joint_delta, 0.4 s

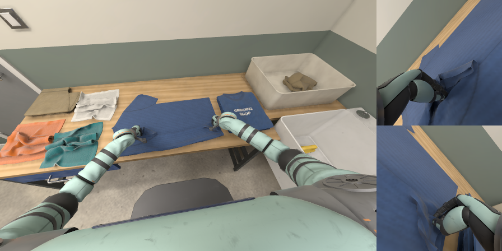R joints 23 36 -38 84 34 -61 60, 495 -243 816, -2 1 -100, 100 -1 -2, 0, tips 14 38 101, 17 50 105, 1 48 104. L joints 18 30 -34 87 23 -60 59, 493 218 818, 9 0 -100, -100 0 -9, 0, tips 11 -41 104, 18 -42 105, 3 -42 107. Torso joints 365. Base. Head -9 54. Camera 77 -11 1484, 55 -9 -83, -15 -99 0

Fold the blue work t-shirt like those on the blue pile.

R504516494527515479519500t504529482i499474486m503489494 L505502504509513485499500t508463476i496527483m502516490 E500500
